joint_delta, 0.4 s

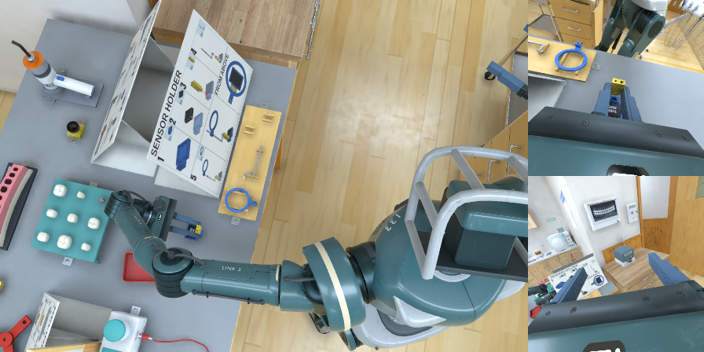R joints 41 63 27 141 -95 77 30, 353 -261 523, 89 45 -7, 46 -89 0, 110. L joints 75 67 -117 51 -34 106 -150, 315 465 57, -44 -74 -51, -85 53 -2, 19. Torso joints 445. Base. Camera 20 356 1385, 27 -8 -96, -32 -95 -1

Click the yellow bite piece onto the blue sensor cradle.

L483493501490496486482481 B500500500
